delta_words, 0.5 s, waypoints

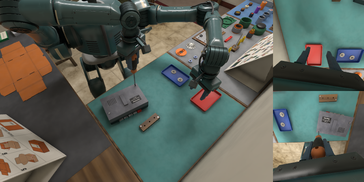R -39 461 453, -1 100 1, -64 0 -77, 31. L 239 565 369, 0 100 0, -46 0 89, 55. Base. Camera 676, -4 83 56, 100 5 0

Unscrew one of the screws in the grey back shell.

R right 1 down 2 near 1 tipaway 1 ccw 66 close 31 L right 0 B500500500
